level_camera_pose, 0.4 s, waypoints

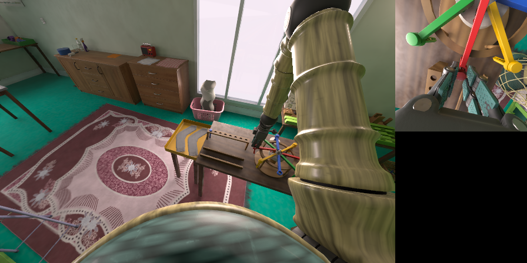R 395 708 566, 1 100 1, -37 2 -93, 20. Base. Head -8 46. Camera 871, 0 72 69, 100 0 0
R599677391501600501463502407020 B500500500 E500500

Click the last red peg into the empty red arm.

R599674391501600502463502407000 E501500
